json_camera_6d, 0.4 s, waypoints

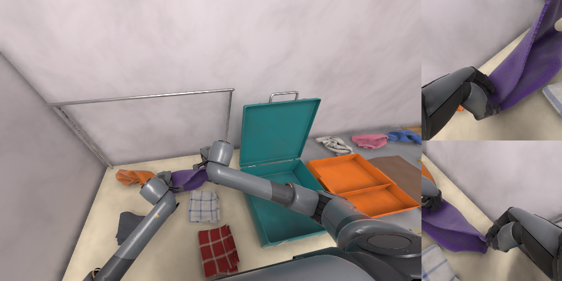R -17 112 659, 0 71 71, -35 -66 66, 0, tips 15 40 124, 24 52 125, 6 52 126, -13 48 121. L -201 225 691, -1 69 72, 21 71 -67, 28, tips 17 -25 123, 26 -69 125, 6 -69 125, -15 -70 121. Base. Head -10 45. Camera 681, 0 -71 -71
{"right": {"position": [-0.017, 0.112, 0.659], "rotation": [-0.937, 0.251, -0.244, -0.350, -0.663, 0.662], "gripper": 0.000, "thumb": [0.015, 0.040, 0.124], "index": [0.024, 0.052, 0.125], "middle": [0.006, 0.052, 0.126], "ring": [-0.013, 0.048, 0.121]}, "left": {"position": [-0.201, 0.225, 0.691], "rotation": [0.977, -0.150, 0.154, 0.215, 0.707, -0.674], "gripper": 0.028, "thumb": [0.017, -0.025, 0.123], "index": [0.026, -0.069, 0.125], "middle": [0.006, -0.069, 0.125], "ring": [-0.015, -0.070, 0.121]}, "base": [0.000, 0.000, 0.000], "head": [-0.174, 0.786]}

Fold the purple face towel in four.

{"right": {"position": [-0.017, 0.112, 0.659], "rotation": [-0.937, 0.250, -0.244, -0.350, -0.663, 0.662], "gripper": 0.000, "thumb": [0.019, 0.061, 0.116], "index": [0.023, 0.041, 0.120], "middle": [0.006, 0.043, 0.122], "ring": [-0.012, 0.048, 0.121]}, "left": {"position": [-0.201, 0.230, 0.695], "rotation": [0.977, -0.155, 0.150, 0.215, 0.702, -0.679], "gripper": 0.030, "thumb": [0.017, -0.024, 0.124], "index": [0.025, -0.070, 0.125], "middle": [0.006, -0.070, 0.124], "ring": [-0.015, -0.070, 0.121]}, "base": [0.000, 0.000, 0.000], "head": [-0.173, 0.786]}
